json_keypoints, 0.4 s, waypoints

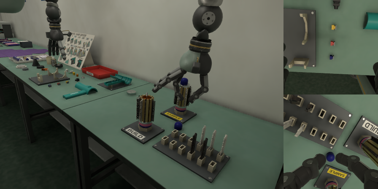R 447 -423 180, -5 9 -99, -55 83 10, 14, tips 0 -17 145, 23 102 129, 0 15 147, -23 102 129. L 402 437 183, 0 0 -100, 0 -100 0, 126, tips 0 76 145, 23 -74 147, 0 -74 147, -23 -74 147. Base. Camera -48 -697 404, 67 64 -38, 70 -71 4
{"right": {"points": [452.8, -433.1, 299.0, 456.0, -436.5, 178.0, 437.4, -408.6, 181.4], "thumb": [0.0, -16.6, 144.9], "index": [23.0, 102.1, 129.1], "middle": [0.0, 14.8, 146.7], "ring": [-23.0, 102.4, 129.2]}, "left": {"points": [401.8, 436.7, 302.5, 401.6, 363.5, 182.6, 401.6, 509.6, 182.4], "thumb": [0.0, 75.8, 144.9], "index": [23.0, -74.1, 146.5], "middle": [0.0, -74.1, 146.5], "ring": [-23.0, -74.1, 146.5]}, "base": [0.0, 0.0, 0.000]}

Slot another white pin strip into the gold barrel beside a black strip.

{"right": {"points": [460.7, -544.9, 280.2, 461.3, -550.4, 159.1, 454.4, -517.2, 162.3], "thumb": [0.0, -16.4, 144.9], "index": [23.0, 102.3, 128.9], "middle": [0.0, 15.0, 146.7], "ring": [-23.0, 101.9, 129.6]}, "left": {"points": [401.6, 436.7, 302.6, 401.4, 363.5, 182.7, 401.5, 509.6, 182.5]}, "base": [0.0, 0.1, 0.000]}
